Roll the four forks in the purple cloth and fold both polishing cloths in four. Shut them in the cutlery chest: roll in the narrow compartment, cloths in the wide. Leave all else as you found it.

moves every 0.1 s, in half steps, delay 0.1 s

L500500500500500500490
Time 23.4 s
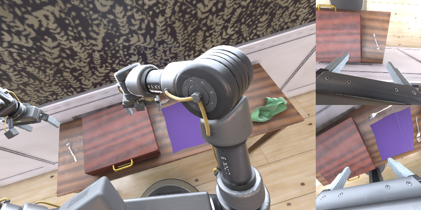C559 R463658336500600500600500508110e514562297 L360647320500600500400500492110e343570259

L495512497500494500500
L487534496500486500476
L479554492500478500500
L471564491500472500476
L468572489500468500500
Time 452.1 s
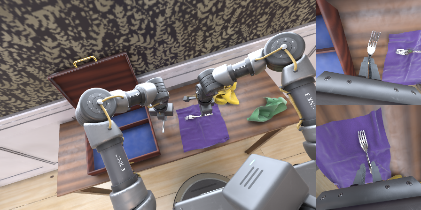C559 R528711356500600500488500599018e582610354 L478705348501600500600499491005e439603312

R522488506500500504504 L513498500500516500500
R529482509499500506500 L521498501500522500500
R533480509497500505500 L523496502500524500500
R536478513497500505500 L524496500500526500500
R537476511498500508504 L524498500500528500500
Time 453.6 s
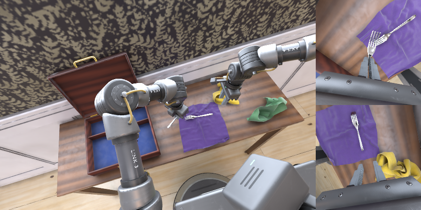C559 R555696365483598496488502599030e623603350 L497704349500600499570499429005e457599316

R541484520499500506500 L546510502500534500500
R543486525499500506500 L550514502500536500500
R545486526497500505500 L552516503500536500500
R543486525498500504500 L555516502500536500500
R541486526498500504500e532494484 L555518502500536500500e542524514
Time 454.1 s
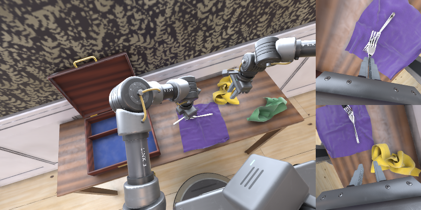C559 R566693371478597494488503599030e634604347 L509707350500600499546499411005e469601319

R541486526500500504500 L553518501501536498500e538528514
R537488524500502504500 L548520501501532498500e534530512
R533490523498502504500 L545518504502530501500e532530511
R529492518498500504500 L539514501502524501500e526532510
R522492515e518510495 L530510501500520500500
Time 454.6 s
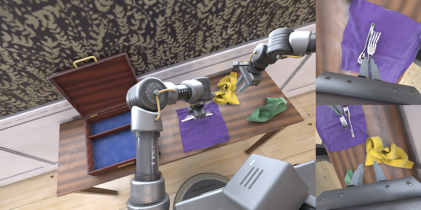C559 R575690377474596493488504599030e640603344 L521712351500600499518500402005e478609322

R513496506 L516506499
hold
R500498500500500500500
hold
L500500500
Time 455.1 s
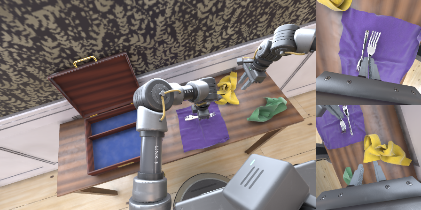C559 R577689379473596493488504599030e642605344 L524713351500600499512499401005e479610322

hold
L500502500
L500508500
L500518500
L500526500500502500500
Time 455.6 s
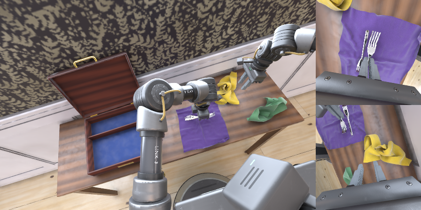C559 R577689379473596493488504599030e642605344 L524714351500600499512499401005e480611322

L501528503e496532509
L501524503e493536510
L500522500
hold
L500504500
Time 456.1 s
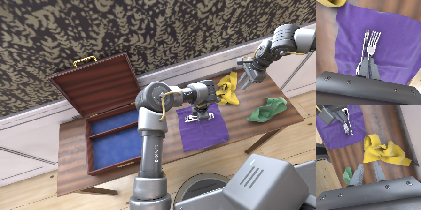C559 R577689379473596493488504599030e642605344 L524720351500600499511499401005e479618324

hold
R500500500
hold
L501500498500500500510
L501500498500500500503
L501500498500500500507
L501498498
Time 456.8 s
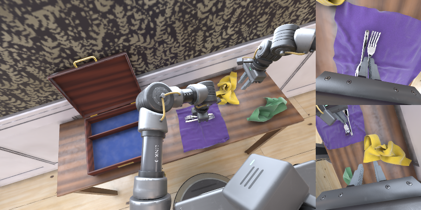C559 R577689379473596493488504599030e642605344 L525720351500600499511499401012e479618324

hold
hold
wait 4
L499492497
L499478497
L500462500
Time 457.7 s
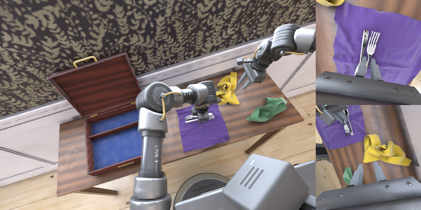C559 R577689379473596493488504599030e642605344 L525719351500600499511499401012e479616324

L500454500
L500462500
hold
L500496500
hold
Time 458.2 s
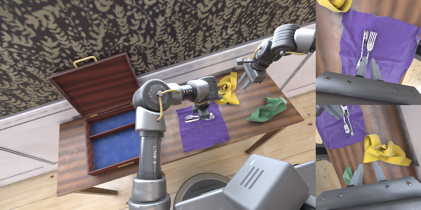C559 R577689379473596493488504599030e642605344 L525712351500600499511499401012e478611323

hold
R498500499 L496496500500490500500
L490494502500482500503
R496500498 L488494503500478500500
R496500498 L486494502500476500500
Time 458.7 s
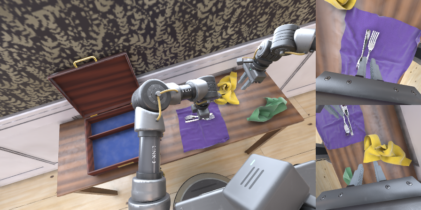C559 R577689379473596493488504599030e642605344 L523711351500600499521499402015e477611323

R496500498 L484492501500474500500
L483490503500472500500
R496500498501500498500 L483490503500470500500
R496502500 L481492502500468500500
R496500500 L481492502500468500503
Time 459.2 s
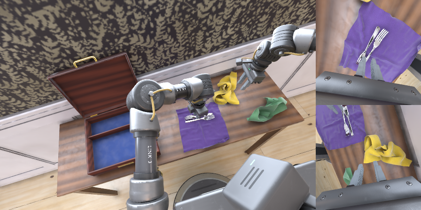C559 R576689378474596493488503599030e641605344 L519709352500600499544499410015e472611323

R496500498 L480490504500468500500
R496500498 L480490504500466500500
R496500498 L481490502500466500500
R496500500 L480490504500464500500
R496500500501500498500 L480490504500464500503
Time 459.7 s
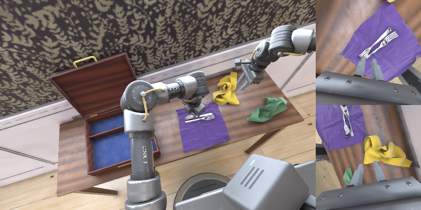C559 R575689378474596493488503599030e640605344 L514706353500600499569499427018e466612322

R496500498 L480490504500464500500
R496500498 L480492504500464500500
R495500497 L482492505500464500500
R494502499 L484492506500464500500
R494502499499500497500 L484492506500464500500
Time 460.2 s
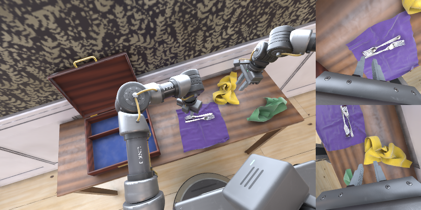C559 R574690378475597494488503599030e639605345 L510704354501600499588499453021e461612322

L484494506500464500503
R495500497 L485494504500464500500
R495502497 L487496505500466500504
R495502497 L491496505500468500500
R495502497501500498500 L490498506500466500500
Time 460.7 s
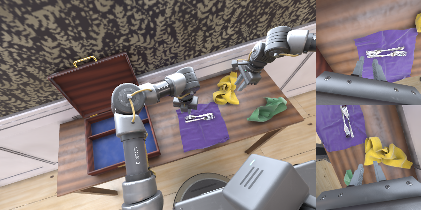C559 R573690378476597493488504599030e638605346 L506703355501600500598499481025e458614322

R494502499 L491500505499466502500e501492498
R492502498501500498500 L493500505499466502500e506484496
R490502497501500498500 L495498506502468501500e504488497
R491504496 L495500506502466501500
R488506497502500496500 L492502507500464500500
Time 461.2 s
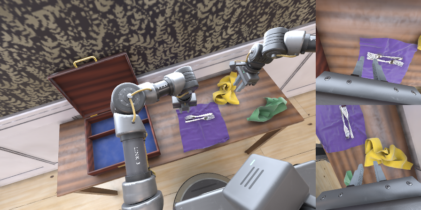C559 R571691377478597494488503599030e636604347 L504703357500600500599500511025e458612321

R487506496 L492502507500464500500
R486506498500500496500 L492502507500464500500
R487506496500500496500 L493502505500464500503e498500499
R485508495502500496500 L495502506500462500500e498498499
R485508495502500496500 L495500506500462500500
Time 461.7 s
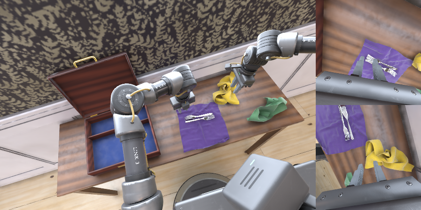C559 R567693376481598495488503599030e631604348 L502703358500600500591500542028e457614322

R484508497503500495500 L495502506500462500500
R481508498501500494500 L494504508500462500500e498502499
R481510498501500494500 L494504508500462500500e498500499
R482510496 L495502506500464500500e498500499
R483510494503500495500 L495502506500464500500
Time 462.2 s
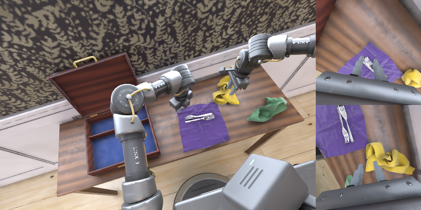C559 R563695376485599496488502599030e625604350 L501704360501600500572499570028e457615322

R481510493503500495500 L495502506500464500500e503494499
R480508495503500495500 L495502506500464500500e503494499
R481508498501500494500 L495502506500464500500
R482510496501500494500 L495504506500464500500
R482510496501500494500 L495504506500466500500
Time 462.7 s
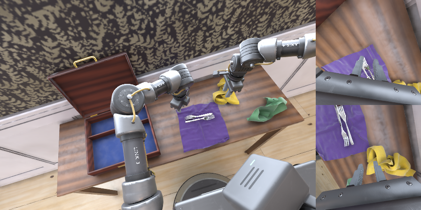C559 R558697374491600498489501599030e617604352 L500705362501600500547500588028e457615322

R482510496 L497504507502466501500
R482510496502500496500 L497502505502468501500e503496499
R482510496503500495500 L496502505500470500500
R484508497503500495500 L496502505500472500500e503494499
R484506497500500496500 L496502505500472500500
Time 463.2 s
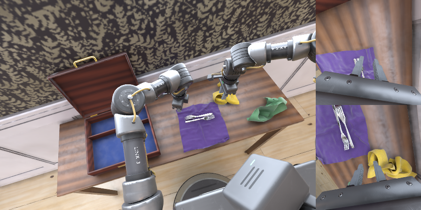C559 R554700373495600499489500599030e610605353 L499706363500600501521499598028e457616322

R486508498500500496500 L497502505500472500500
R487508496502500496500 L497502505500474500500
R488508497502500496500 L497502505500478500500
R488506497502500496500 L496502503500480500500
R490506497500500496500 L496502503500480500500
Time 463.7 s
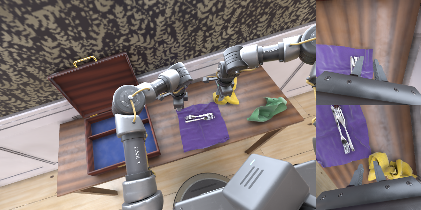C559 R551702373498600500489500599030e605606354 L498706365500600501499499600028e458617323

R490504497e480496499 L496502503500482500500
R492504498501500498500 L498500504500486500500
L499500502500492500500
L500500500500496500500
hold
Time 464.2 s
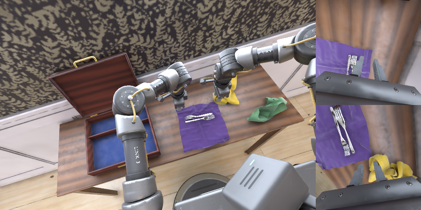C559 R549703372500600500489500599030e602606354 L498706365500600500488500599028e457618323

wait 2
R491512500 L500510500
R484528501 L499522502
R479540501 L498534504
R479544503 L496538503
R479538503 L497534501
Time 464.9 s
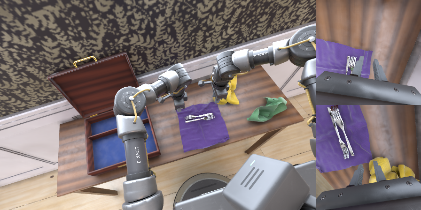C559 R546708373500600500489500599030e598611356 L497711366500600500489500599028e458622324

R484530501 L498526499
R491518500 L500514500
hold
L500500500
R500498500
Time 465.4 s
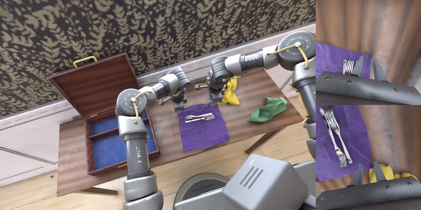C559 R543714373500600500489500599030e595614357 L497716366500600500489500599028e458625324

hold
L500500500
R500500500500500500497
R500508500498500499500 L502506501498500499500
R500518500496500498500 L500514500496500498500
R499528502495500497500 L499520502496500498500
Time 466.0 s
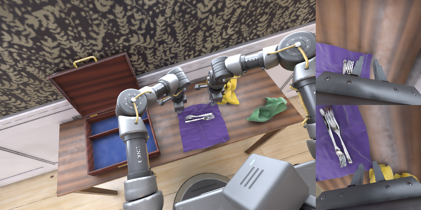C559 R543715373500600499489501599027e594615357 L497717366500600500489500599028e458626324

R497530501494500499500 L499522502496500500500
R497526501496500500500 L502520501494500499500
R500520500496500498500 L500516500
R500512500 L500508500
hold
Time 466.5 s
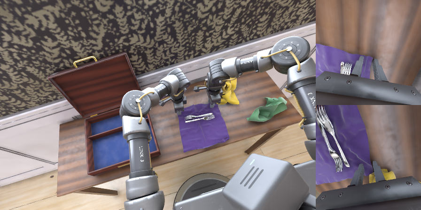C559 R543721373502600495489505599027e592620358 L497721366501600496489504599028e460629325

R500502500
hold
R498502499
R498502499499498502495 L498502499498500499495
R501502498 L501502498
R502502496500500500494 L500502496500500500490
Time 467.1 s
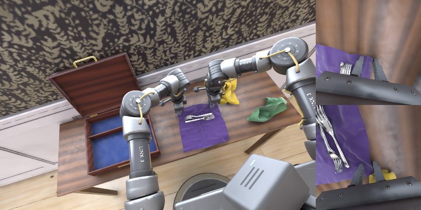C559 R543721373501600495488505599022e592620358 L497721366502600496489504599025e460629325

R500502496
R501502494500500500495 L500502496500500500495
Re496494498 L500500496
R502500496498500499497 L502502496500500500496
R502500496 L502502496
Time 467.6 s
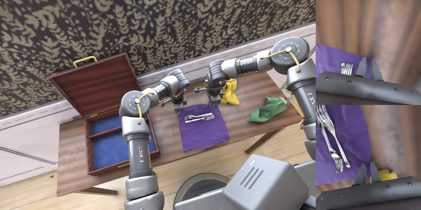C559 R543721372501600495488505599010e592619358 L497721365501600496489504599009e459629325

R500502496500500500497 L500502496500500500497
R500502496
R502502496 L499502497500500500495
R502502496 L500502496
R502502496
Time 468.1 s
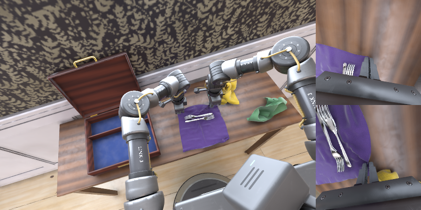C559 R543721371501600495488505599007e593619358 L497721364501600496489504599002e459629325

hold
hold
hold
R500494500 L500494500
R501486498 L501486498e501484498
R501476498 L501478498
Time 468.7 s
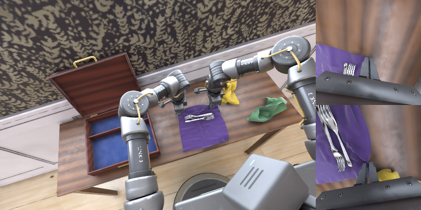C559 R543720371501600495488505599007e593618357 L497720364501600496489504599002e458628325

R502474496 L502474496
R499476497 L501474498
R499482497 L499482497
L500490500
R500496500
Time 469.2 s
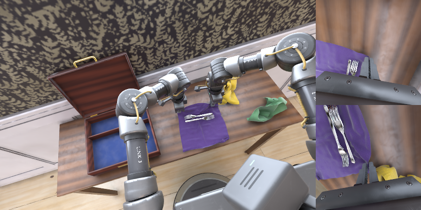C559 R544715370501600495488505599007e594615357 L497715363501600496489504599002e458624324

L500498500
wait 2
L500500500
R500498500 L501500498
R502494492508500502500 L502494492508500502500
R502488483519500502500 L501488485519500502500
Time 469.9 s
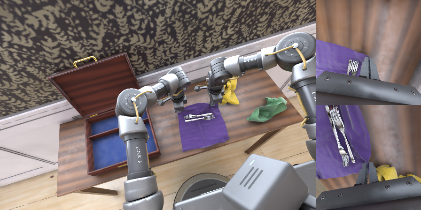C559 R544715370501600496488505599007e595614357 L497715363501600496489504599002e457624324

R504482473527500504500 L501482480528500502500
R505482471531500504500 L500482476530500503500
R505484471531500504500 L500486476530500503500
R504490473530500503500 L502490477530500503500
R503494475527500504500 L502494477530500503500
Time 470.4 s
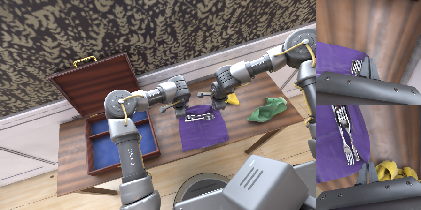C559 R545711364498598520488480597007e597609355 L498712358498598520489480597002e448620321

R504498478527500504500 L502498477528500502500
R504500478525500503500e459490494 L501502479525500503500
R504504478524500500500 L503506479525500503500
R505504480522500500500 L502506481522500504500e522496506
R502506481521500501500 L502506481521500503500e528496507
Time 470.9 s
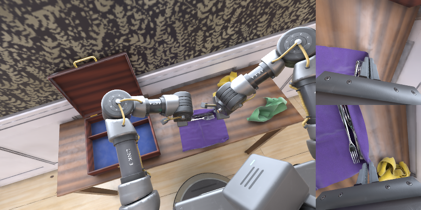C559 R546711358495591541489459590007e586608354 L498712353496591542490458590002e449620321

R504506482519500502500 L502506483519500502500e532494507
R502506481517500502500 L502510481517500502500e532494507
R502508481515500501500e429504482 L502510483514500502500e538494509
R502510483513500502500e426502478 L501510485513500502500e541494506
R502508486511500501500e430500475 L502510487511500501500e539492506
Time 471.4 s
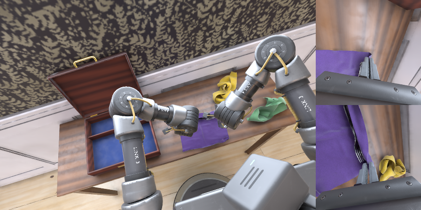C559 R546713354494584554490445583007e569609350 L499714348494583555491445583002e458618323

R503506490509500500500e441500476 L502508487508500502500e536492504
R503504495e464500483 Le523494502
R501502498
L500502500500500500500
hold
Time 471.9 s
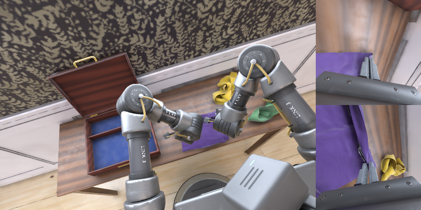C559 R547714352493581558490441580007e561609346 L499715347493581559491441580002e463617323

L500500500
hold
hold
L498500499
hold
hold
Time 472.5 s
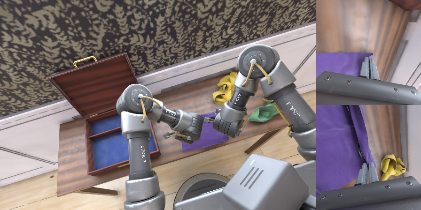C559 R547714352493581558490441580007e561609346 L499715347493581559491441580002e463617323

hold
R503500495 L498502495
R503502490 L499502488
R504502487 L498504486
R505504485 L498504486
R505508485 L498508486
